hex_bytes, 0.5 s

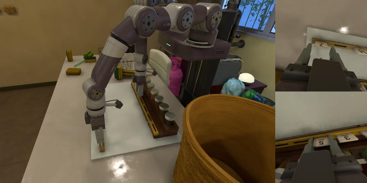R 27 518 809, 0 100 0, -24 0 97, 48. L -142 500 444, 0 100 0, -24 0 97, 59. Base. Camera 582, 2 54 84, 100 -3 0

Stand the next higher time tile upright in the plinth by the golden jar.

7FD80881C800800800866800800800800800800605800800800
